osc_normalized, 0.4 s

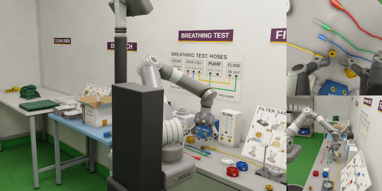R 534 189 59, 2 7 -100, -52 85 5, 21, tips 0 -23 158, 30 122 160, 0 21 160, -30 122 160. Base. Camera -683 -779 616, 61 77 -19, 78 -62 1

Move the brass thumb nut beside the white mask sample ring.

[0.006, -0.011, -0.100, -0.014, -0.016, 0.000, 0.46, 0.000, -0.051, 0.000, 0.000, 0.000, 0.000, 0.000, 0.050, 0.000, 0.000, 0.000, 0.000, 0.000, 0.000, 0.000]
